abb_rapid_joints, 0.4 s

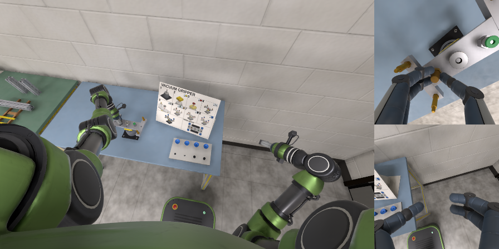R joints 35 -12 137 52 -102 75, 443 -330 332, 59 -13 -80, -20 -98 1, 44, tips 0 -31 129, 12 30 131, -12 30 131. L joints 36 43 35 6 -110 10, 550 546 134, 9 8 -99, -69 -71 -13, 10, tips 0 14 145, 12 -13 146, -12 -13 146. Torso joints 828. Base. Camera 100 12 969, 51 9 -85, 18 -98 0
T_ROB_R: MoveAbsJ [34.9,-12.1,136.9,51.9,-101.8,75.0], vmax, fine, tool0;
T_ROB_R: g_MoveTo 43.8;
T_ROB_R: Set_thumb [0.0,-30.9,129.3];
T_ROB_R: Set_index [11.5,29.9,130.8];
T_ROB_R: Set_middle [-11.5,30.1,131.0];
T_ROB_L: MoveAbsJ [35.7,43.2,34.8,6.1,-110.2,10.1], vmax, fine, tool0;
T_ROB_L: g_MoveTo 9.6;
T_ROB_L: Set_thumb [0.0,13.8,144.7];
T_ROB_L: Set_index [11.5,-12.6,146.2];
T_ROB_L: Set_middle [-11.5,-13.3,146.1];
Set_torso [828.2];
Set_base [0.0,0.0,0.0];

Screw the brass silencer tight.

T_ROB_R: MoveAbsJ [34.9,-12.0,136.9,51.9,-101.8,75.0], vmax, fine, tool0;
T_ROB_R: g_MoveTo 43.7;
T_ROB_R: Set_thumb [0.0,-30.7,129.2];
T_ROB_R: Set_index [11.5,30.0,130.8];
T_ROB_R: Set_middle [-11.5,30.2,131.0];
T_ROB_L: MoveAbsJ [31.7,39.2,41.8,-25.2,-102.9,-50.4], vmax, fine, tool0;
T_ROB_L: g_MoveTo 0.0;
T_ROB_L: Set_thumb [0.0,4.9,140.8];
T_ROB_L: Set_index [11.5,-5.6,143.2];
T_ROB_L: Set_middle [-11.5,-6.2,143.2];
Set_base [0.0,0.1,0.0];
